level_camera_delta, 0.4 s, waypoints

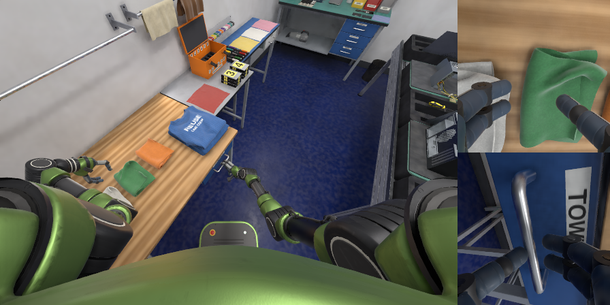R -28 951 449, -71 31 63, -23 -95 21, 15, tips 0 -15 143, 12 17 145, -12 17 145. L -645 742 296, 5 100 7, 54 -9 83, 46, tips 0 32 146, 12 -31 147, -12 -31 147. Base. Head 0 60. Camera 1681, 0 87 50, 100 0 0

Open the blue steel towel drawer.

R492502507500500500510t500493504i500501502m500501502 L500500500500500500501t500500500i500500500m500500500 B500500500
